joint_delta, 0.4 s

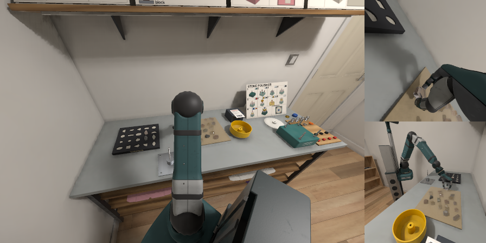R joints 51 30 108 4 -20, 430 -456 797, -12 -18 -98, 82 -57 0, 15, tips 15 25 124, 15 66 125, 6 43 71. Torso joints 480. Base. Head -51 39. Camera -6 105 1443, 49 -60 -63, -78 -63 0

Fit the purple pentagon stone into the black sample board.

R430445523539511485t501509499i501493499m500500495 E500500
